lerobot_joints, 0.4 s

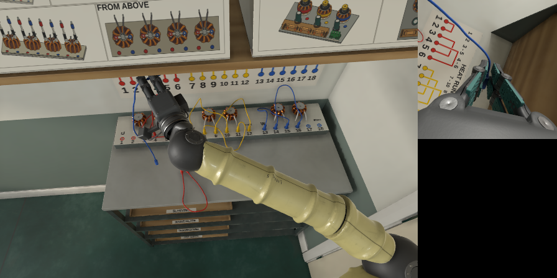R joints 104 47 105 123 -140 -43 150, 723 17 520, 77 64 -1, -7 10 99, 11. Torso joints 588. Base. Camera 302 -233 965, 53 13 -84, 20 -98 -3
{"j1.pos": 103.7, "j2.pos": 47.0, "j3.pos": 105.0, "j4.pos": 123.4, "j5.pos": -140.2, "j6.pos": -43.5, "j7.pos": 150.1, "grip.pos": 9, "t1.pos": 588.4, "forward.pos": 0.0, "left.pos": 0.0, "turn_left.pos": 0.0}

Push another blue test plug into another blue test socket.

{"j1.pos": 103.7, "j2.pos": 47.0, "j3.pos": 105.0, "j4.pos": 123.4, "j5.pos": -140.2, "j6.pos": -43.5, "j7.pos": 150.1, "grip.pos": 6, "t1.pos": 588.4, "forward.pos": 0.0, "left.pos": 0.0, "turn_left.pos": 0.0}
